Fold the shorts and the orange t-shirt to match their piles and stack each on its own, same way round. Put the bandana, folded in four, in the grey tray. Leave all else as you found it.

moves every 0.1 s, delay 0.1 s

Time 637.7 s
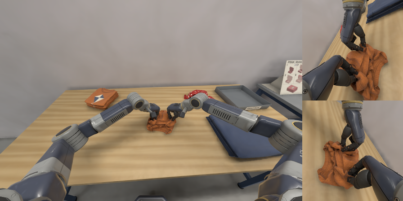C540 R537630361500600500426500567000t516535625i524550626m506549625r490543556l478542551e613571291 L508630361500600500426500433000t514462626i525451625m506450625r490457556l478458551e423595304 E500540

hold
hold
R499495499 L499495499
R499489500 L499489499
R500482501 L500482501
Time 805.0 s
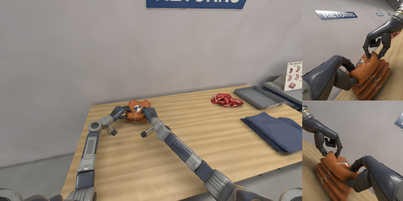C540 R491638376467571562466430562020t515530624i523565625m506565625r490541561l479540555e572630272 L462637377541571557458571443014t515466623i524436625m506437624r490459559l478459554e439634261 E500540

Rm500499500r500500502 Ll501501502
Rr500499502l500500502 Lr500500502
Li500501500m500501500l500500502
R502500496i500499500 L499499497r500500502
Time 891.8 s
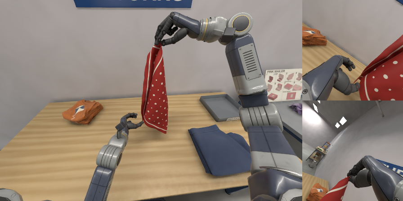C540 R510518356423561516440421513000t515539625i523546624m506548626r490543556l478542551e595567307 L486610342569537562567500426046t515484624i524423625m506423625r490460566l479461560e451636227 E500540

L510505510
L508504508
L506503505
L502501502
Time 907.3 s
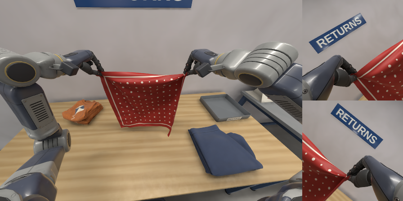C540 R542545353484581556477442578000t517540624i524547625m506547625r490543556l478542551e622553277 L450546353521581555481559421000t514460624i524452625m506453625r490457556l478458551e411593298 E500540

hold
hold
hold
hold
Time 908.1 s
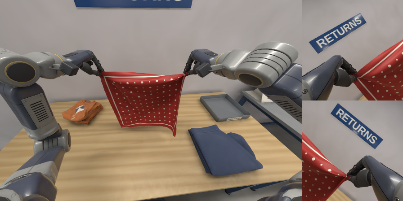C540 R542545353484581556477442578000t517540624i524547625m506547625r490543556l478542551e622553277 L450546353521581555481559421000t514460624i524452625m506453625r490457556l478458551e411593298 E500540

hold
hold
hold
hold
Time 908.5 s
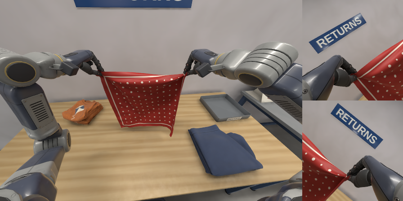C540 R542545353484581556477442578000t517540624i524547625m506547625r490543556l478542551e622553277 L450546353521581555481559421000t514460624i524452625m506453625r490457556l478458551e411593298 E500540

hold
Re497508507
Re495517513
Re494521515
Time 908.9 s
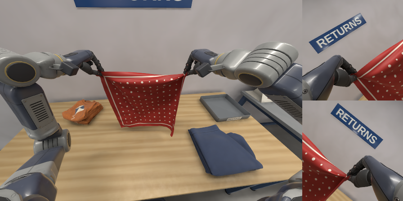C540 R542545353484581556477441578000t517540624i524547625m506547625r490543556l478542551e622555278 L450546353521581555481559421000t514460624i524452625m506453625r490457556l478458551e411593298 E500540

hold
R500500499
hold
hold
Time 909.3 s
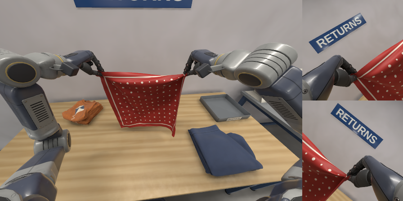C540 R542546353484581556477441578000t517540625i524547625m506547625r490543556l478542551e620560281 L450546353521581555481559421000t514460624i524452625m506453625r490457556l478458551e411594298 E500540

B497499502
B487497507
B473495513
B460492519
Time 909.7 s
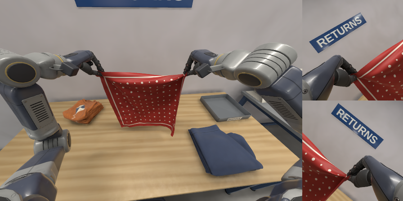C541 R542546353484581556477442578000t517540624i524547625m506547625r490543556l478542551e621560280 L450547353521581555481558421000t514460624i524452625m506453625r490457556l478458551e412593297 E500540

B450490524
B443488528
B441488529
B443488528
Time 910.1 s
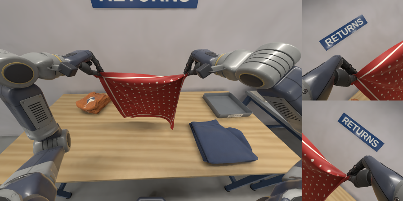C540 R542545352484581557477441578000t516540624i524547625m506547625r490543556l478542551e621560281 L450546352521581555481559421000t514460624i524452625m506453625r490457556l478458551e412593298 E500540

B448489525
B457491521
L500500501 B469494515
B483496509
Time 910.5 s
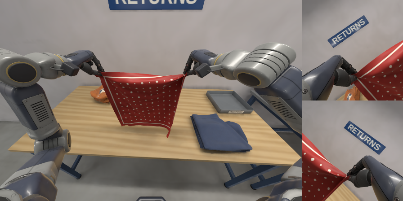C540 R542545354484581556477441578000t516540624i524547625m506547625r490543556l478542551e620560283 L450546354521581555481559421000t514460624i524452625m506453625r490457556l478458551e411594300 E500540

hold
hold
hold
hold
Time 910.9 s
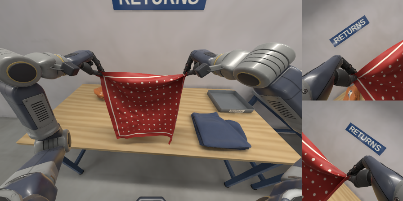C540 R542546354484581556477442578000t516540624i524547625m506547625r490543556l478542551e620560282 L450546353521581555481559421000t514460624i524452625m506453625r490457556l478458551e411594299 E500540

hold
hold
hold
hold
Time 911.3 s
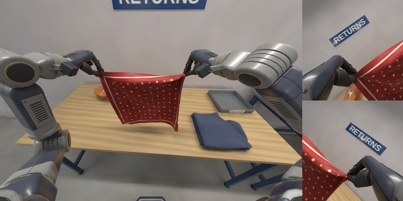C540 R542545353484581556477441578000t516540624i524547625m506547625r490543556l478542551e620560282 L450546353521581555481559421000t514460624i524452625m506453625r490457556l478458551e411593299 E500540

hold
hold
hold
hold
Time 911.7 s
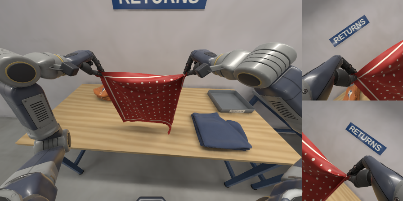C540 R542546353484581556477442578000t516540624i524547625m506547625r490543556l478542551e620560281 L450546353521581555481558421000t514460624i524452625m506453625r490457556l478458551e412593298 E500540

R501503500500498500500 L499503500500500501500
R501508503499496500500 L499508502499499501500
R502513506498493499500 L499513505498499502500
R502516508498491499500 L499516507498499503500
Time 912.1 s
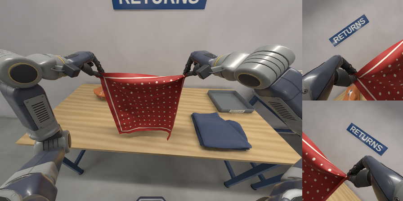C540 R542547354482582555475442578000t516540624i524547625m506547625r490543556l478542551e621562281 L450548354520581555481558421000t514460624i524452625m506453625r490457556l478458551e412595298 E500540

R503517510497491499500 L499516508498498503500
R503516510497491499500 L499515509498498503500
R503514510498493499500 L499513510498499503500
R502513511498495499500 L498512511498499502500
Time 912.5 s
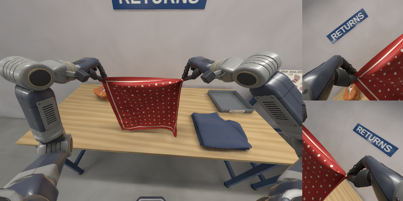C540 R543555358477584549464446576000t516540624i524547625m506547625r490543556l478542551e621570280 L449555358515584552480554418000t514459624i524452625m506453625r490457556l478458551e413598296 E500540

R501511513498497499500e497503504 L498511512
R501510514 L498511513499500501500
R501510515499500499500 L498510514499500501500
R501509516499500499500 L499509516
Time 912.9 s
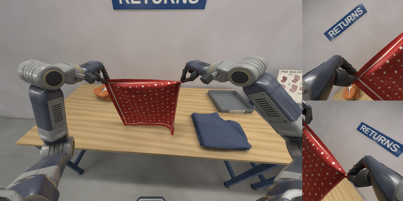C540 R543560364475586546459448575000t517540624i524547625m506547625r490543556l478542551e619573282 L449560363513586550480552417000t514459624i524452625m506453625r490457556l478458551e414601295 E500540

R501508517499500499500 L500508517499500500500
R500508517499500499500 L499508517498500500500
R500507518499501499500 L499507518
R500507518499501499500 L499507518499500501500
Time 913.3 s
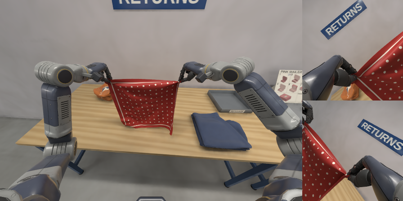C540 R543565372476587544458450576000t517541624i524548625m506547625r490543556l478542551e617574285 L449565371512587548479549416000t514459624i524452625m506453625r490457556l478458551e416602296 E500540

R500508517499500499500e494497509 L499508518
R500508517499500499500 L499507517499500501500
R500507517 L499508517
R500508516 L499508517
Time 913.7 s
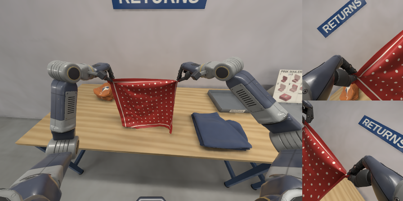C540 R543568380477588542458452577000t517541624i524548625m506547625r490543556l478542551e614573289 L448568379511588546479547415000t514459624i524452625m506453625r490457556l478458551e417601297 E500540

R500509516500500500500 L499509516
R501508516 L499508516
R501508516 L499508516
R500508516 L499508516500500500500
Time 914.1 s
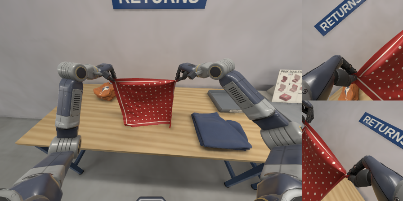C540 R543572388477588541458453577000t517541624i524548625m506547625r490543556l478542551e611575293 L448572387511588546479547414000t514459624i524452625m506453625r490457556l478458551e419601298 E500540

R500508516 L499508516e501496502
R501508517 L499507517
R500508516 L499508516
R500508516 L499508516
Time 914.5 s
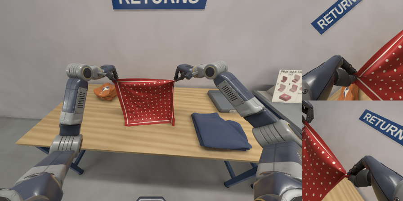C540 R543577395477588541458453577000t517541624i524548625m506547625r490543556l478542551e607577296 L448577395511588545479547414000t514459624i524452625m506453625r490457556l478458551e420600299 E500540

R500508516 L499508516
R501508516e490499509 L499508516
R501508516e490498509 L499508516
R500508516 L499508516
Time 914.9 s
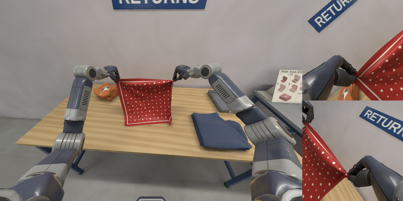C540 R543581403477588541458453578000t517541624i524548625m506547625r490543556l478542551e603577299 L448581402511589545479547414000t514459624i524452625m506453625r490457556l478458551e422599301 E500540

R500509516 L499508515
R500509515 L499508515
R501510515 L499509515
R501510515 L500509515502500500500
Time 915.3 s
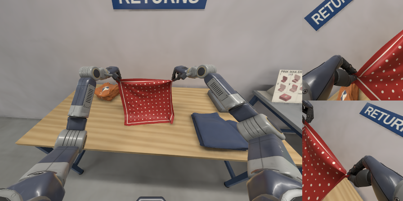C540 R543585410477588541458453577000t517541624i524548625m506547625r490543556l478542551e598578303 L448585410511589545479547414000t514459624i524452625m506453625r490457556l478458551e424598303 E500540

R500509515501501500500 L499509515
R501509515502501500500 L499509515502499499500
R501510514502500501500 L499509515
R500511514 L499510515
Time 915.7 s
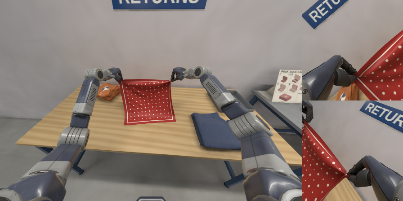C540 R543590418478588542458452577000t517541624i524548625m506547625r490543556l478542551e592579306 L448590417511588547479548415000t514459624i524452625m506453625r490457556l478458551e426596304 E500540

R500511514501500500500 L499510514502500500500
R501510514 L499510513
R501508511501500500500 L499508511
R500505507 L499505508
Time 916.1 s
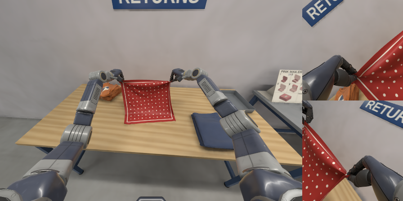C540 R543595425477587543458451577000t517541624i524548625m506547625r490543556l478542551e585579309 L448595424512587548480549415000t514459624i524452625m506453625r490457556l478458551e429594306 E500540

R501502502501501500500
L500498499
hold
hold
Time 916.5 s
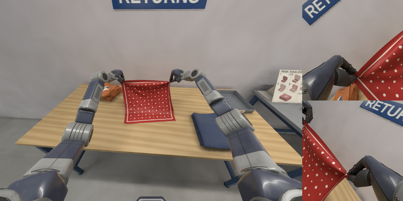C540 R543597427477587544459450576000t517541624i524548625m506547625r490543556l478542551e583580310 L448597426512587548480549416000t514459624i524452625m506453625r490457556l478458551e430593307 E500540

R500499498
hold
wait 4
R501502501 L500502498501500499500
R501506504501500501500 L501506498502499499500
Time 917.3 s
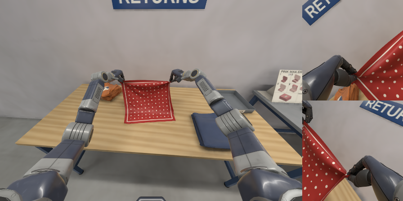C540 R543597427477587544459450576000t517541624i524548625m506547625r490543556l478542551e583580310 L448597426511587548480550416000t514459624i524452625m506453625r490457556l478458551e430593307 E500540

R502511506502500501500 L502511497502498500500
R503516506502500501500 L503514497502498500500
R502517505502500501500 L503515496502497499500
R502516503502500501500 L503515496502497499500
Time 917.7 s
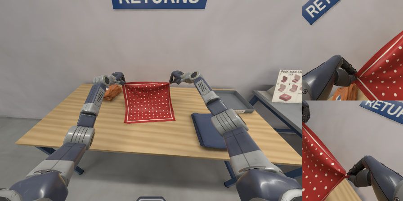C540 R544602430475586545459448575000t517541624i524548625m506547625r490543556l478542551e578581312 L449602426511586551482552416000t514459624i524452625m506453625r490457556l478458551e431598305 E500540

R502515500502500501500 L503516495502497500500
R501515498502499501500 L503516494503498500500
R501516496502500501500 L503516493503499499500
R501516493503500501500 L501516492503499499500
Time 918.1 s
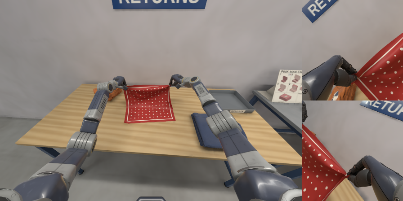C540 R544610432474584548460446574000t517541624i524548625m506546625r490543556l478542551e574583312 L450609425510584554486555418000t515459624i524452625m506453625r490457556l478458551e432604301 E500540

R502515490504500502500 L501516491504500500500
R501515487504500502500e510522488 L501516489504500500500
R501514485504500502500 L501515487504500499500
R501512484503500502500 L501513486504500499500e497514485
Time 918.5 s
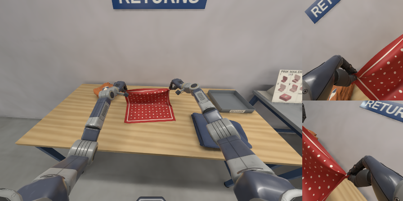C540 R545617429472581552461441571000t517541624i524548625m506546625r490543556l478542551e577592308 L451617421510581558487559420000t515459624i524452625m506453625r490457556l478458551e433611296 E500540

R501511484503500502500 L501511485503500500500
R501510484503500502500 L500510485503500500500
R501509483 L501510484503500499500m497519487
R502508482502500501500 L501509483503500499500
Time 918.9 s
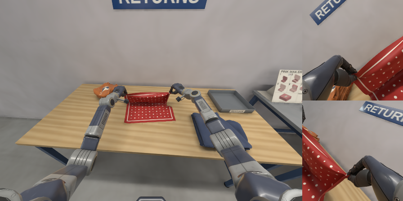C540 R545622423470578555463437568000t517541624i524548625m506546625r490543556l478542551e581602302 L451622416510577562487563424000t515459624i524452625m506453625r490457556l478458551e432618289 E500540

R502507481503500501500 L501508482
R501507481503500501500 L502507481502500500500
R501507481502499501500 L502507481503500500500
R501507481502499502500 L501508482503500500500
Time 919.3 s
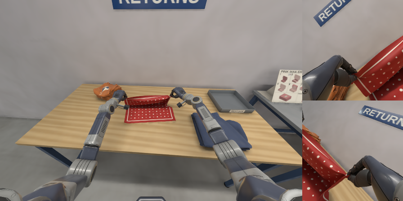C540 R546626416469575558464434566000t517541624i524548625m506546625r490543556l478542551e584610294 L452626409511575565488566426000t515459624i524452625m506453625r490457556l478458551e433624281 E500540

R501508482502500502500 L501508483502501499500
R501509483502500501500 L501508483502501499500
R501509483502500501500 L501509483502500500500
R501509483502500501500 L501511483502500500500
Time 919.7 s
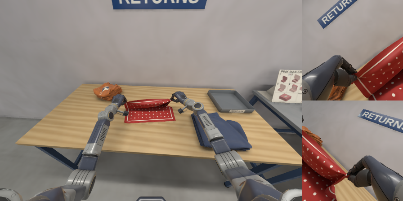C540 R546630409467573560465431564000t517541624i524548625m506546625r490543556l478542551e584617286 L452630401512572568488569428000t515459624i524452625m506453625r490457556l478458551e434629273 E500540

R502509483502500501500e499511485 L502510484503500500500
R501510483502500501500e498510485 L501510484
R501510484502500501500e495511485 L501511484502500499500
R501511484502499501500e493511486 L501511484503500499500
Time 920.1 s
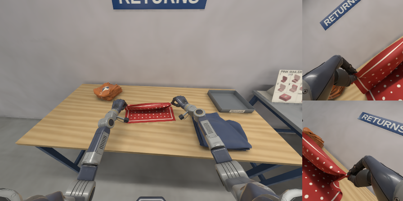C540 R547635402466570562467429562000t517541624i524548625m506546625r490543556l478542551e583623279 L453634395512570570489571431000t515459624i524452625m506453625r490457556l478458551e435632265 E500540

R501511485502499501500e493510486 L501512485
R501511485502500501500 L501511486502500500500
R501512485 L501512486
R501512486 L500512486
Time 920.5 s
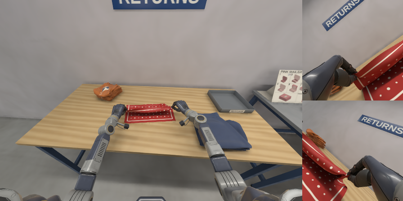C540 R547640396465568564467427560000t517541624i524548625m506546625r490543556l478542551e580627272 L454640389512568573489574433000t515459624i524452625m506453625r490457556l478458551e435634258 E500540

R501512487501500501500 L501512486501500500500
R501512487 L501512487
R500511489 L500511490
R500507492 L500508493
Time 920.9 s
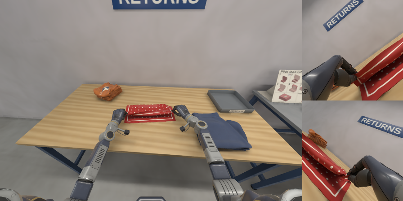C540 R548645391464567565468426559000t517541624i524548625m506546625r490543556l478542551e577631266 L454645383512567574489574434000t514459624i524453625m506453625r490457556l478458551e432635252 E500540

R500503496 L500504496
L499501498
hold
R500499499
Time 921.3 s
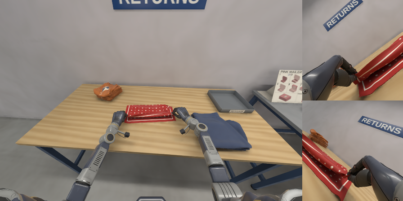C540 R548647389464567565468426559000t517541624i524548625m506546625r490543556l478542551e576632265 L454648381512567574489574434000t515459624i524453625m506453625r490457556l478458551e429634251 E500540

hold
hold
hold
hold
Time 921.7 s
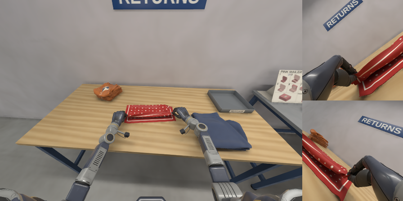C540 R548647389464567565468426559000t517541624i524548625m506546625r490543556l478542551e576632265 L454648381512567573489574434000t515459625i524453625m506454625r490457556l478458551e429634251 E500540

L500499499
hold
hold
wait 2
L499499499501500500500
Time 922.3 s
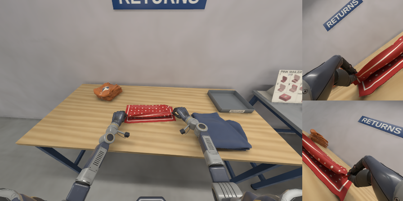C540 R548647389464567565468426559000t517541624i524548625m506546625r490543556l478542551e576632265 L454648381512567573489574434000t515459624i524453625m506454625r490457556l478458551e429634251 E500540

hold
hold
hold
hold
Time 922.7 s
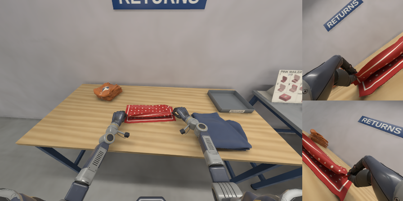C540 R548647389464567565468426559000t517541624i524548625m506546625r490543556l478542551e576632265 L454647381512566574489575435000t515459625i524453625m506454625r490457556l478458551e428634251 E500540

hold
hold
hold
hold
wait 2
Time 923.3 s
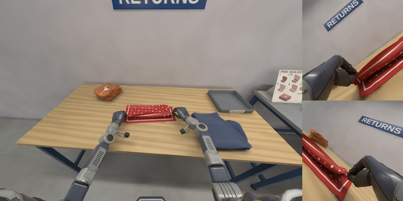C540 R548647389464567565468426559000t517541624i524548625m506546625r490543556l478542551e576632265 L454647381512566574489575435000t515459624i524453625m506454625r490457556l478458551e428634251 E500540

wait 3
R500497500501498498500 L500497500500501500500
R500494501502495496500 L500494501499501500500
R500491502503493494500 L500490502499502500500
R501489503503491492500 L501489502498502500500
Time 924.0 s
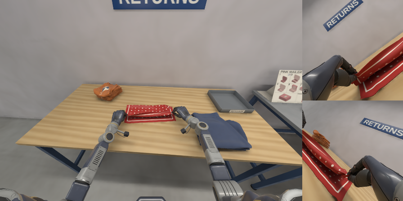C540 R548646389464567564462426556000t517541624i524548625m506546625r490543556l478542551e577631266 L454646382513567573489574434000t515459624i524453625m506454625r490457556l478458551e429634251 E500540

R501488503503490491500 L499488502498502501500
R500489502503489491500 L500490501498502501500
R500490502503489491500 L499489502
R500489502504490491500 L499490502499502500500
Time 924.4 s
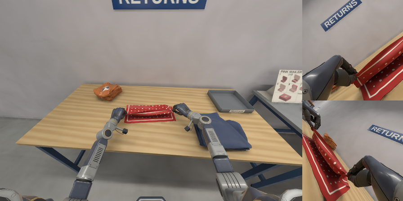C540 R548642391463569562445430545000t517541624i524548625m506546625r490543556l478542551e582627272 L454642383515569571486572432000t515459624i524453625m506454625r490457556l478458551e432635253 E500540

R500490502504490492500 L499490502498502500500
R500491502503490491500e512485516 L499491501498502501500
R500492501503490491500 L500493501498502501500
R501493500503489491500 L499493501
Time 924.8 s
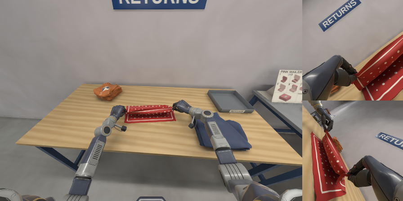C540 R548638392463571560430436532000t517541624i524548625m506547625r490543556l478542551e586622278 L454638384516571568484570431000t515459624i524453625m506454625r490457556l478458551e432634255 E500540

R500494500503489491500 L499494500499502500500e499499505
R500495501503490491500 L499495499498502500500
R500497500503490491500 L499496500498502501500
R500498499504490491500 L500497500498502501500
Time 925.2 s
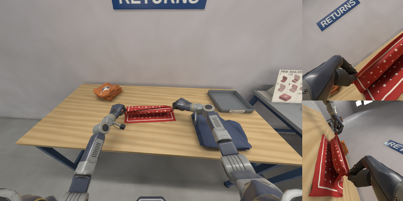C540 R548636393463573558418445517000t517541624i524548625m506547625r490543556l478542551e589616284 L454636385517573566482568429000t515459624i524453625m506453625r490457556l478458551e431634257 E500540

R500498499504489492500
R500499499503489492500 L499499499499502500500
R501499499503489492500
R500499498504489492500 L499499498499502501500
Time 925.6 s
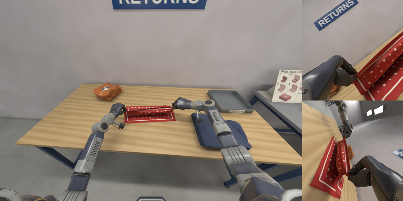C540 R548636392463575555411455501000t517541624i524548625m506547626r490543556l478542551e590610290 L454636385519575564480567428000t515459624i524453625m506454625r490457556l478458551e430633259 E500540

R501499498504489492500 L499500497498502501500
R501500498503489492500
R501500498503489492500 L499500498499501500500
R500500497504489492500 L499500497499501501500
